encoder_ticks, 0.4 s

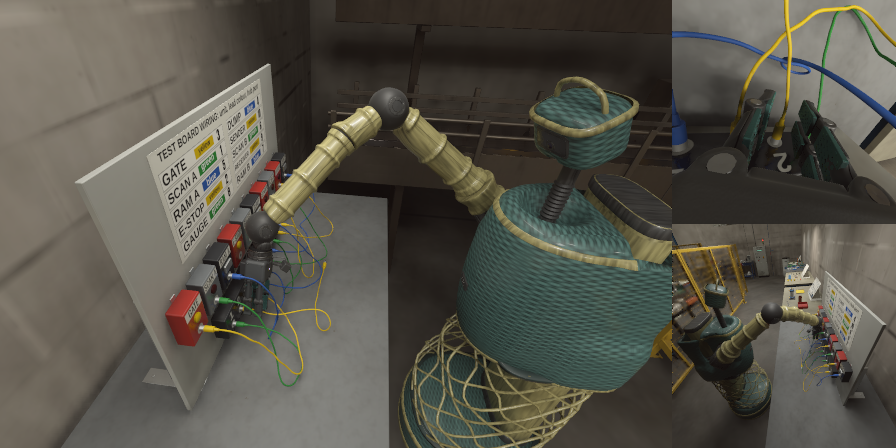R joints 132 1 35 87 -11 -39 32, 805 154 101, 7 37 -93, 3 93 38, 33. Torso joints 486. Base. Camera 539 746 831, 6 -81 -58, -100 -10 2
3551,2054,2446,3033,1922,1605,2415,33,486,0,0,2048

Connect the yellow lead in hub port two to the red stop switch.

3662,2001,2376,3104,1982,1629,2588,33,486,0,0,2048
